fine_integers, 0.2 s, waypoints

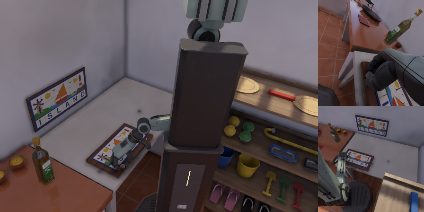R -11 326 43, 0 0 -100, -42 91 0, 28, tips 19 33 148, 31 80 150, 8 80 150, -14 49 78. Base. Camera -954 224 1145, 81 -6 -59, -1 -100 8
-1070,32639,4294,6694,-30682,76,2802,1942,3265,14847,3076,8002,14988,813,7950,14971,-1369,4876,7831,0,0,0

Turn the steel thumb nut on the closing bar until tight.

-1070,32602,4275,12605,-28783,47,2736,1957,3277,14848,3082,7926,14993,811,7958,14968,-1369,4878,7823,6,-1,2
